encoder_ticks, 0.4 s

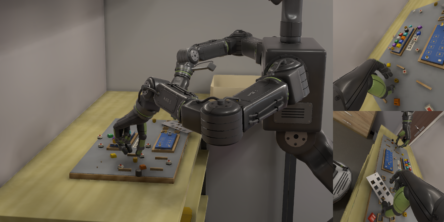R joints 91 71 -95 124 101 -52 -22, 374 -185 61, -1 0 -100, 33 94 0, 37, tips 15 11 113, 15 83 114, 6 43 74, -10 40 66, -22 39 59. L joints 74 61 -76 118 67 -61 29, 470 190 58, 0 0 -100, -86 51 0, 24, tips 15 -27 124, 24 -65 126, 6 -67 125, -10 -40 66, -21 -39 60. Torso joints 339. Base. Camera 174 1693 581, 13 -96 -26, -99 -13 0
3079,2852,969,3461,3198,1461,1799,37,15,11,113,15,83,114,6,43,74,-10,40,66,-22,39,59,2895,2742,1186,3390,2805,1356,2382,24,15,-27,124,24,-65,126,6,-67,125,-10,-40,66,-21,-39,60,339,0,0,2048

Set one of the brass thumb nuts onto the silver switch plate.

3089,2864,931,3556,2914,1493,2240,38,15,11,113,15,83,114,6,43,75,-10,40,66,-21,39,59,2895,2741,1185,3390,2804,1356,2382,21,15,-28,124,24,-65,125,6,-65,125,-10,-40,66,-21,-39,60,339,0,0,2048
